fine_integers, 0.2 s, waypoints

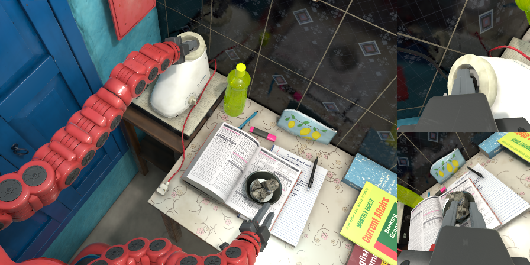R 588 -405 180, 85 -3 -52, -35 -77 -53, 21. L 917 82 268, 83 -1 -56, -48 -52 -71, 0. Camera 255 -371 1250, 36 23 -90, 55 -83 1
58758,-40548,18006,-23447,8705,-13287,2124,91677,8152,26789,-21173,12001,-11362,0

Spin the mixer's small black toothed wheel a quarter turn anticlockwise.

58827,-40548,17966,-23455,8704,-13279,2124,92220,8487,26693,-21203,12015,-11354,27
